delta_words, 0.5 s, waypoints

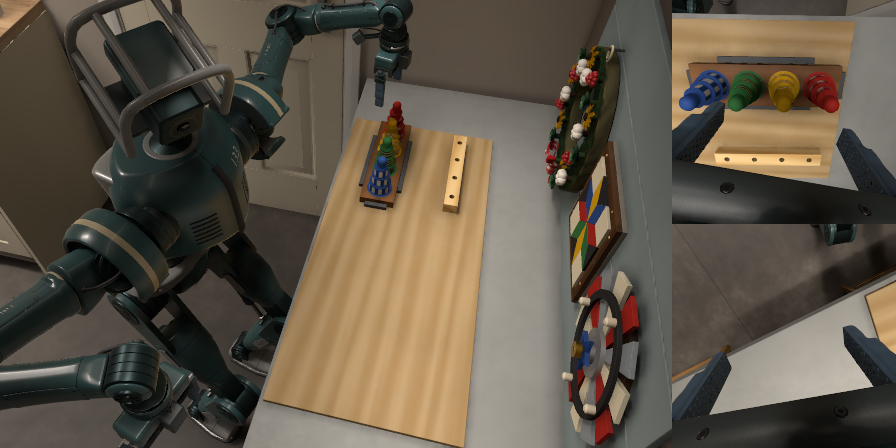R -257 881 300, 0 100 0, 47 0 88, 110. L 137 877 1153, 0 100 0, 44 0 90, 110. Base. Camera 1121, 0 78 63, 100 0 0

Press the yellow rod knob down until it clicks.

done
